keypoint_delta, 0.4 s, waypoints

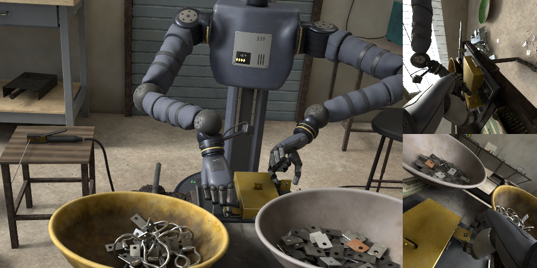R 107 655 992, 17 98 -3, 10 -5 -99, 13, tips 15 27 124, 16 66 125, 6 45 63, -10 43 56, -22 42 51. L 274 630 1107, 4 65 -76, 100 1 6, 22, tips 15 -21 124, 15 -73 126, 6 -43 75, -10 -40 66, -22 -39 60. Base. Camera 1296, 3 42 91, 100 -6 0

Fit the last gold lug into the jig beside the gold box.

R500501500501499496500499504t500499500i500501500m500500500r500499500l501499501 L500500500491500499509500500t500494500i500507500m500500500r500500500l500500500 B500500500
